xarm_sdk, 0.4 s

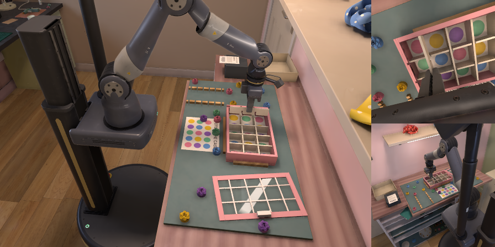R 555 52 91, 0 0 -100, -1 -100 0, 3. Base. Camera 391 -794 734, -8 75 -66, 99 10 0
arm.set_servo_cartesian([555.5, 51.5, 91.1, 179.8, 0.3, -0.4])
arm.set_gripper_position(22)
base.move(0.0, 0.0, 0.0)

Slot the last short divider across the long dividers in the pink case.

arm.set_servo_cartesian([555.6, 51.6, 70.8, 180.0, 0.1, -0.4])
arm.set_gripper_position(26)
base.move(0.0, -0.2, 0.0)
